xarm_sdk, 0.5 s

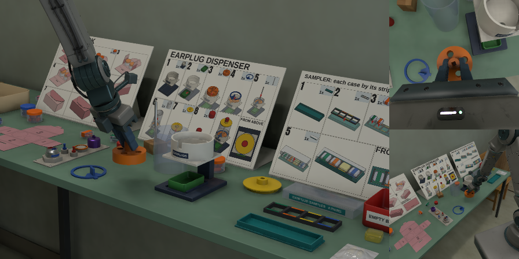R 548 66 114, 47 17 -86, 35 -94 0, 23. Camera -6 -1369 623, 44 85 -29, 89 -45 3
arm.set_servo_cartesian([547.8, 65.7, 114.2, 179.9, -30.3, 20.3])
arm.set_gripper_position(175)

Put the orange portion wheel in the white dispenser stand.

arm.set_servo_cartesian([556.2, 60.9, 169.3, 180.2, -30.3, 16.7])
arm.set_gripper_position(100)
